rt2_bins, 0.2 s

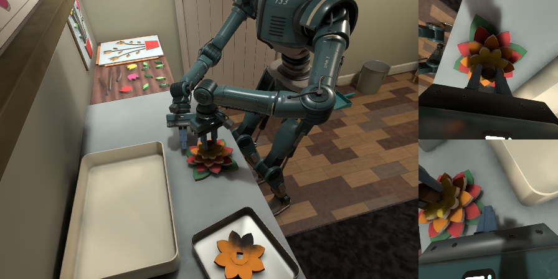R 555 143 35, 26 63 -74, 93 -38 0, 0. L 485 223 83, 0 0 -100, 98 18 0, 29. Base. Camera 737 822 702, -28 -68 -68, -90 43 -5

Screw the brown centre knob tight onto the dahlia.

0 128 128 128 128 128 128 254 128 128 124 128 128 128 195 128 128 128
